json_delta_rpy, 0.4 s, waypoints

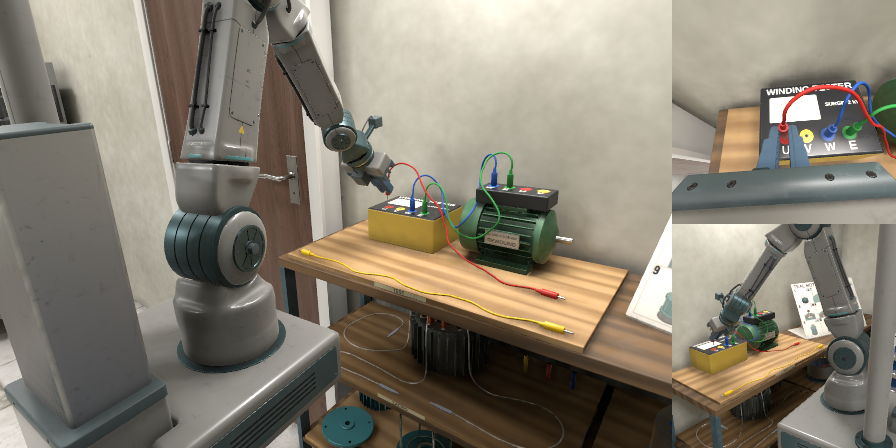R 593 42 150, 71 -6 -70, -8 -100 0, 10. Camera -292 -500 406, 74 59 -31, 61 -79 -6

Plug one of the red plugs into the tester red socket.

{"arm": {"position": {"x": 3.3, "y": -0.1, "z": -5.4}, "rotation": {"roll": -0.1, "pitch": -0.2, "yaw": 0.1}, "grip": 0.00}}
